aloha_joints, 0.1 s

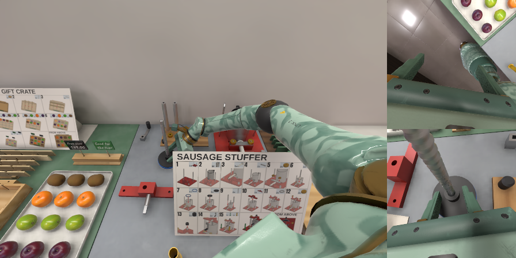R joints 72 35 -109 61 -38 41 -105, 550 -159 41, 18 71 -68, 97 -25 0, 45. L joints 135 96 -111 124 152 -139 83, 301 443 342, 1 0 -100, 0 -100 0, 110. Torso joints 404. Base. Camera 117 -41 625, 63 -36 -69, -49 -87 0
[2.358, 1.670, -1.929, 2.161, 2.648, -2.428, 1.457, 1.00, 1.260, 0.606, -1.900, 1.061, -0.659, 0.719, -1.833, 0.41, 0.404, 0.000, 0.000, 0.000]

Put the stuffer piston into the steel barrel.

[2.358, 1.670, -1.929, 2.161, 2.648, -2.428, 1.458, 1.00, 1.295, 0.645, -1.913, 1.114, -0.671, 0.719, -1.807, 0.41, 0.404, 0.000, 0.000, 0.000]
